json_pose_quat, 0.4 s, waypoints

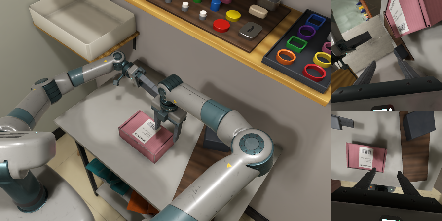R 558 -15 205, 0 0 -100, -1 -100 0, 80. L 697 133 194, -1 -98 -20, 35 18 -92, 80. Base. Camera 32 -363 1142, 51 35 -78, 62 -78 6
{"right": {"position": [0.558, -0.015, 0.205], "rotation": [0.001, 1.000, -0.007, -0.001], "gripper": 0.080}, "left": {"position": [0.697, 0.133, 0.194], "rotation": [0.108, 0.141, 0.760, -0.625], "gripper": 0.080}, "base": [0.000, 0.000, 0.000]}

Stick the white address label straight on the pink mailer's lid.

{"left": {"position": [0.695, 0.132, 0.195]}}
